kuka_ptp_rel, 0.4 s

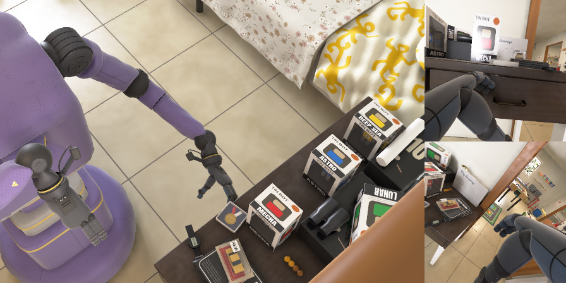R joints 115 7 -85 100 71 -96 92, 475 45 1088, 0 0 -100, 100 0 0, 83, tips 17 -11 104, 26 92 107, 7 92 107. L joints 4 31 4 68 127 -34 -53, 504 404 695, 47 -68 -57, -88 -33 -33, 83, tips 17 18 100, 26 -98 103, 7 -98 103. Torso joints 291. Camera 952 11 2162, -37 31 -87, 64 77 1

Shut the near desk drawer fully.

R: PTP_REL {A1 0.05, A2 0.00, A3 0.03, A4 0.13, A5 0.03, A6 -0.06, A7 0.11}
L: PTP_REL {A1 -7.25, A2 -0.04, A3 3.28, A4 6.60, A5 0.46, A6 0.48, A7 0.23}
L: SET_middle({middle_x 0.0, middle_y 2.5, middle_z -0.1})
